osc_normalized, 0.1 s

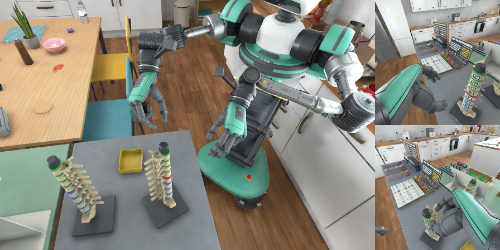R 685 -89 1173, 6 58 -81, 99 -12 -1, 13, tips 16 25 123, 16 62 123, 6 44 73, -10 40 65, -21 39 59. L 604 45 1103, 46 -32 -83, -73 -66 -15, 54, tips 15 -14 124, 24 -83 126, 6 -83 125, -10 -40 65, -21 -39 59. Base. Camera 983 212 1621, -56 -38 -74, -59 80 4

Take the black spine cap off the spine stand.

[0.023, 0.017, -0.003, 0.000, 0.000, 0.000, 0.48, 0.000, 0.000, 0.000, 0.000, 0.000, 0.000, 0.000, 0.000, 0.000, 0.000, 0.000, 0.000, -0.006, 0.003, 0.000, 0.031, -0.071, -0.102, -0.082, -0.060, 0.115, -0.24, 0.000, 0.000, 0.000, 0.000, 0.000, 0.000, 0.000, 0.000, 0.000, 0.000, 0.000, 0.000, 0.000, 0.000, 0.000, 0.000, 0.000, 0.000]
